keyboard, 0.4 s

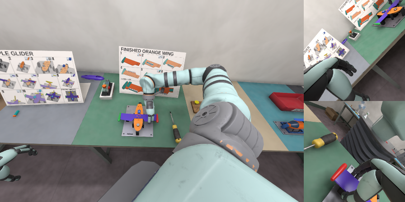R 34 533 318, 2 100 -2, 5 -2 -100, 40, tips 13 11 104, 18 63 105, 3 64 105. L -391 450 68, 0 100 -1, 0 -1 -100, 58, tips 12 -4 104, 18 -75 106, 3 -75 106. Base. Head -46 46. Camera 1382, 6 77 64, 100 -8 0

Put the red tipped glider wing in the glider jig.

R> z8 thumb 0 -8 0 index 0 8 0 middle 0 7 0 L> x1
